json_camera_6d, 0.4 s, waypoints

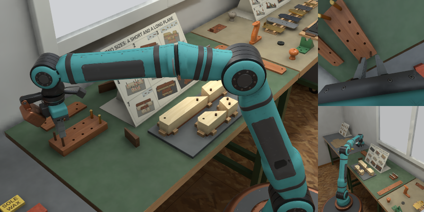R -316 79 1217, 1 80 59, 48 52 -71, 26. Base. Camera 1730, -1 -80 -60
{"arm": {"position": [-0.316, 0.079, 1.217], "rotation": [0.879, -0.289, 0.379, 0.476, 0.520, -0.709], "gripper": 0.026}, "base": [0.000, 0.000, 0.000]}

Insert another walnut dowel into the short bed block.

{"arm": {"position": [-0.315, 0.098, 1.231], "rotation": [0.879, -0.288, 0.379, 0.476, 0.520, -0.709], "gripper": 0.026}, "base": [0.000, 0.000, 0.000]}
